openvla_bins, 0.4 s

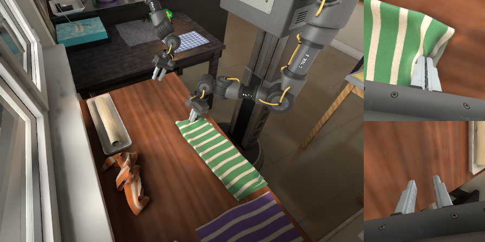R -137 -240 1125, -45 76 47, -76 -4 -65, 30. L 51 -11 1030, -26 73 63, -54 -65 53, 2. Camera 1606, -1 -65 -76

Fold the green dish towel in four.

128 128 128 128 128 128 70 124 129 137 124 130 126 0
